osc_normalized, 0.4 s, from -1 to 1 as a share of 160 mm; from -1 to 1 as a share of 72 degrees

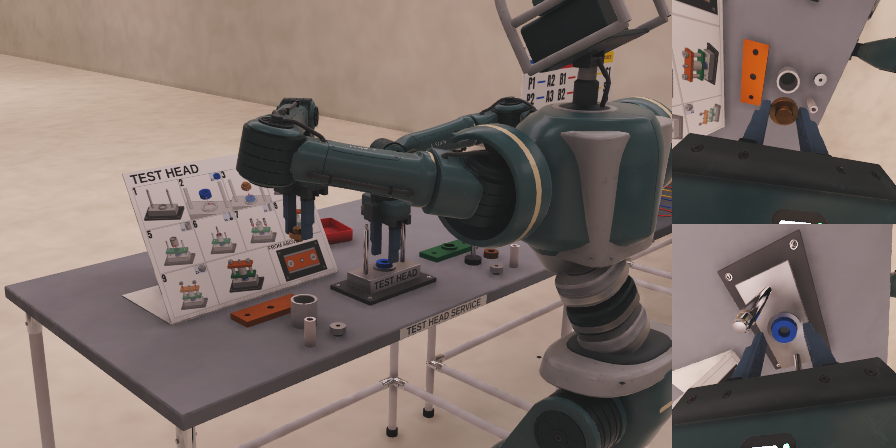R 456 6 73, 0 0 -100, -99 16 0, 49. L 427 261 184, 0 0 -100, -100 0 0, 35. Base. Camera -645 1149 628, 71 -64 -30, -67 -74 0

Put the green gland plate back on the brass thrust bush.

[-0.001, -0.006, 0.456, 0.000, 0.000, 0.000, -0.27, 0.044, -0.386, 0.041, 0.000, 0.000, 0.032, 1.00, 0.000, 0.000, 0.000]
